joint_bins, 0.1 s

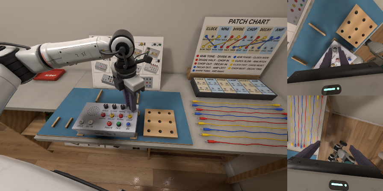R joints 164 79 -129 117 -62 115 -70, 300 -386 254, 0 0 -100, -94 -33 0, 128. L joints 89 43 -82 109 -88 97 -144, 426 170 90, 0 0 -100, -52 -86 0, 26. Torso joints 305. Base. Camera 148 25 458, 68 21 -70, 30 -95 0

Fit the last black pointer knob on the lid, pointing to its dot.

128 128 128 128 128 128 128 255 132 128 131 127 133 132 128 52 128 128 128 128
